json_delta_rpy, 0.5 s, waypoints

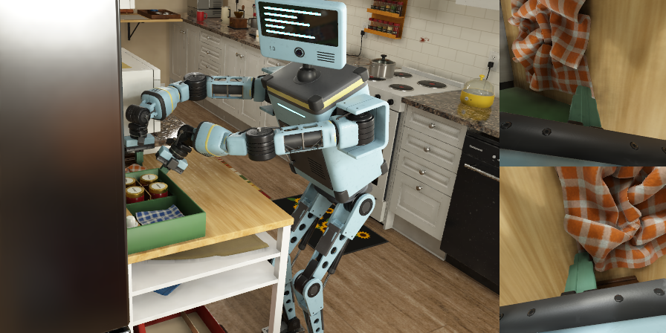R 615 -343 17, 0 0 -100, 100 -1 0, 0. L 607 -185 20, 56 -17 -81, -78 22 -58, 0. Base. Camera 1272 1507 848, -49 -78 -39, -86 51 6

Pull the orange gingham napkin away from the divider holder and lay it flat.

{"right": {"position": {"x": 1.0, "y": 0.1, "z": -2.8}, "rotation": {"roll": 0.4, "pitch": -0.4, "yaw": 0.0}}, "left": {"position": {"x": 2.1, "y": 0.2, "z": -1.7}, "rotation": {"roll": 0.0, "pitch": -0.1, "yaw": 0.0}}, "base": {"forward": 0.0, "left": 0.1, "turn_left": 0.0}}
